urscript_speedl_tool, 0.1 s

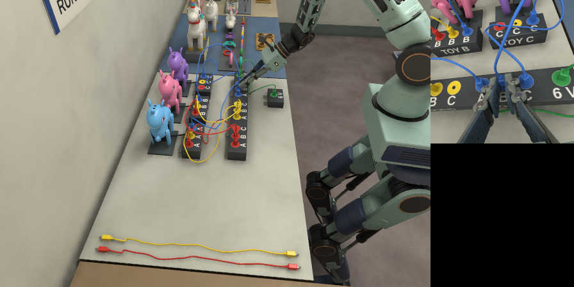R 114 683 1042, -71 71 -5, -7 0 100, 11. Base. Camera 749, 0 70 72, 100 -1 0

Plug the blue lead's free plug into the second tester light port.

speedl(in_tool([0.000, 0.000, 0.000, 0.00, 0.00, 0.00]), a=5)
rq_move(254)
set_base([0.000, 0.000, 0.00])
